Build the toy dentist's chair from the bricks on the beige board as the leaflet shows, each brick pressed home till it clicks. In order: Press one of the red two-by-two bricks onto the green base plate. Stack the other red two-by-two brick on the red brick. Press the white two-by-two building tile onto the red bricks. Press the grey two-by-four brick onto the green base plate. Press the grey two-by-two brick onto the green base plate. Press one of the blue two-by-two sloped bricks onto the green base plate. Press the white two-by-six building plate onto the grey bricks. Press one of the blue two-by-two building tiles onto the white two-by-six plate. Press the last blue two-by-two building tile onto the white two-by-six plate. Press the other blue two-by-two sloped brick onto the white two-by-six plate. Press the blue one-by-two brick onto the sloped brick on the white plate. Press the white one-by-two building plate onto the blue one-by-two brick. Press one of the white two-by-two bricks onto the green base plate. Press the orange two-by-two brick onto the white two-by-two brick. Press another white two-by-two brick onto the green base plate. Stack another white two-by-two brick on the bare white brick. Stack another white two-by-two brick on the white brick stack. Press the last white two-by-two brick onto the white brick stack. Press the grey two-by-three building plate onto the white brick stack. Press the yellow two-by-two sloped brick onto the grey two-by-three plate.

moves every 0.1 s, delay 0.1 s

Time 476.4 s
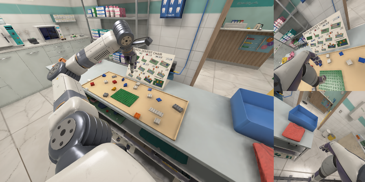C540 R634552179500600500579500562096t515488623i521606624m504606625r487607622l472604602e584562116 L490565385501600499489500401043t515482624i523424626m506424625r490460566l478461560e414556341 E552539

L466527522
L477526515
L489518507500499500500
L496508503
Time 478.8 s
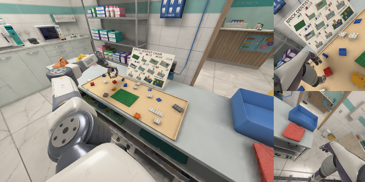C540 R634552179500600500579500562096t515488623i521606624m504606625r487607622l472604602e584562116 L448608437500600500429500430043t515482624i523424626m506424625r490460566l478461560e416558342 E552539

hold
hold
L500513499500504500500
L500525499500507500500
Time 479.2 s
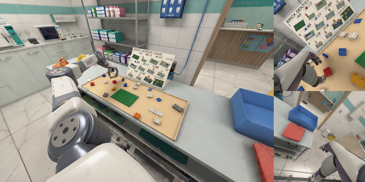C540 R634552180500600500579500562096t515488623i521606624m504606625r487607622l472604602e584562116 L448609437500600500428500431043t515482624i523424626m506424625r490460566l478461560e416558342 E552539

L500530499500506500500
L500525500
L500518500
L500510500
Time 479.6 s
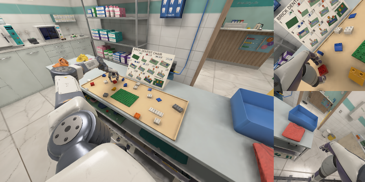C540 R634552179500600500579500562096t515488623i521606624m504606625r487607622l472604602e584562116 L448620437500600500424500435044t515482624i523424626m506423625r490460566l478461560e419557344 E552539

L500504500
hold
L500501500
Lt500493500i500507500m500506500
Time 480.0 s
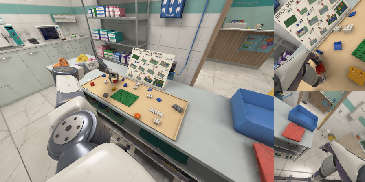C540 R634552179500600500579500562096t515488623i521606624m504606625r487607622l472604602e584562116 L448621437500600500424500435044t515482624i523424626m506423625r490460566l478461560e419557344 E552539

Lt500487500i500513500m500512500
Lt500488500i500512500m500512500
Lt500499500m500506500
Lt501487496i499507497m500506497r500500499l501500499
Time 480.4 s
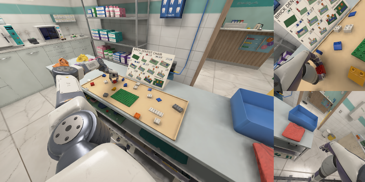C540 R634552179500600500579500562096t515488623i521606624m504606625r487607622l472604602e584562116 L448621437500600500424500435028t515476625i524434626m506432627r490460566l478461560e419557344 E552539

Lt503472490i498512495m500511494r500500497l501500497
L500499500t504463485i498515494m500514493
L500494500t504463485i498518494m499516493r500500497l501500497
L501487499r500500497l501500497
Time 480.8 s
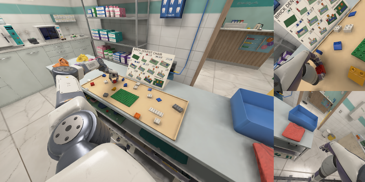C540 R634552179500600500579500562096t515488623i521606624m504606625r487607622l472604602e584562116 L448620437500600500424500435026t516473624i524434625m506432625r490460563l479461557e419557344 E552539

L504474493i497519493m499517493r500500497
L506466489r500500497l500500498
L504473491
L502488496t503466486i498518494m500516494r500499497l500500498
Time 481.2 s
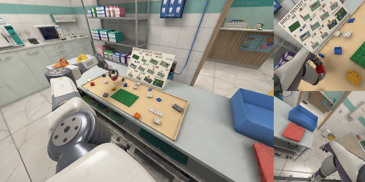C540 R634552180500600500579500562096t515488623i521606624m504606625r487607622l472604602e584562116 L449609434500600501424501435026t516473624i523433625m506432625r490460560l479461554e414558341 E552539

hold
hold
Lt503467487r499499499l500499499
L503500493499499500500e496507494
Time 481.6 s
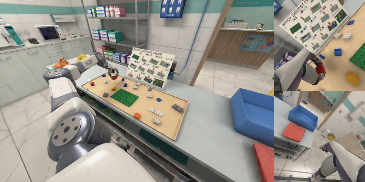C540 R634552179500600500579500562096t515488623i521606624m504606625r487607622l472604602e584562115 L450609434500600500424500435026t515473624i523433625m507432625r490459557l479460552e414558340 E552539

L509500482499495499500
L516501470499492499500t503468487m499515493r500499499l500499499
L521503459499491499500
L524505452499491499500
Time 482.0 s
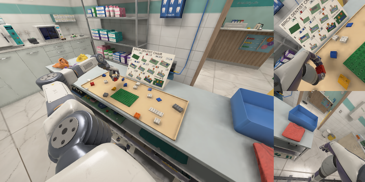C540 R634552179500600500579500562096t515488623i521606624m504606625r487607622l472604602e584562116 L455609423501600499430500428026t515473624i523434625m506432625r490458556l478459551e406563332 E552539

L525508451499490498500e477508470
L523512458498492498500e484507477
L517516469e491505486
L510515482t503467486r500499499l500499500
